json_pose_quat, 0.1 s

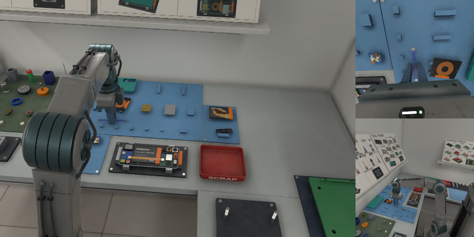R 473 -101 12, 0 0 -100, 99 -11 0, 14. Base. Camera -253 -221 666, 73 -9 -67, -10 -99 3
{"arm": {"position": [0.473, -0.101, 0.012], "rotation": [0.001, 0.745, 0.667, 0.000], "gripper": 0.014}, "base": [0.000, 0.000, 0.000]}

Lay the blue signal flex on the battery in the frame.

{"arm": {"position": [0.472, -0.101, 0.013], "gripper": 0.007}}
